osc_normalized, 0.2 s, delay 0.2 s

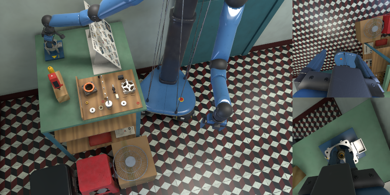R 143 -868 75, 3 -25 -97, -100 -9 0, 25. L 594 232 141, 0 0 -100, 0 -100 0, 94. Base. Camera 1103 -108 1356, -46 -3 -89, -15 99 4

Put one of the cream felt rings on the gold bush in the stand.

[0.000, 0.000, 0.000, 0.000, 0.000, 0.000, 0.20, 0.000, 0.000, 0.000, 0.000, 0.000, 0.000, -1.00, 0.000, 0.000, 0.000]
